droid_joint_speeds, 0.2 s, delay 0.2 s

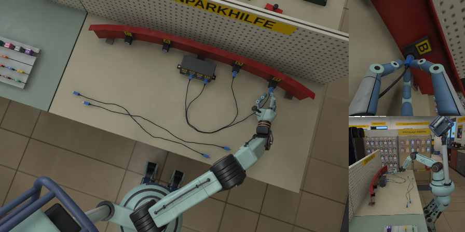R joints 40 58 76 -53 -54 95, 668 -394 49, 98 1 -21, 11 -87 48, 22, tips 0 -18 147, 16 10 146, -17 10 147. Torso joints 259. Base. Camera 275 -9 1193, 13 4 -99, 30 -95 0

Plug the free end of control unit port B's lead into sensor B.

[0.00, 0.00, 0.00, 0.00, 0.00, 0.00, 0.95, 0.000, 0.019, 0.000, -0.012, -0.009, 0.000, 0.012, -0.009, 0.000, 0.000, 0.000, 0.000, 0.00]
